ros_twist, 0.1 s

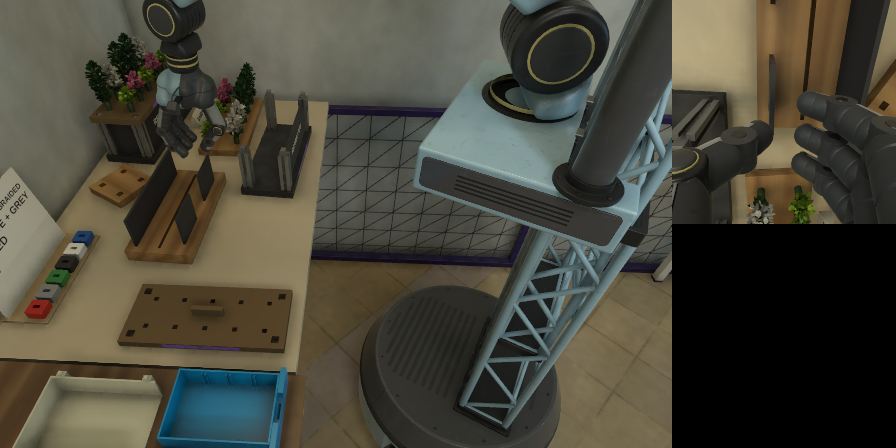R 691 204 957, 8 4 -100, 91 41 8, 17, tips 0 -22 175, 30 19 178, 0 19 178, -30 19 178. Base. Camera 10 777 1521, 35 -62 -70, -87 -49 0

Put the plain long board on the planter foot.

twist: {linear: {x: 0.087, y: 0.210, z: -0.017}, angular: {x: 0.00, y: 0.00, z: 0.00}}
gripper: {position: 0.018}
thumb: {thumb_x: 0.000, thumb_y: 0.000, thumb_z: 0.000}
index: {index_x: 0.000, index_y: 0.000, index_z: 0.000}
middle: {middle_x: 0.000, middle_y: 0.000, middle_z: 0.000}
ring: {ring_x: 0.000, ring_y: 0.000, ring_z: 0.000}
cmd_vel: {linear: {x: 0.000, y: 0.000}, angular: {z: 0.00}}
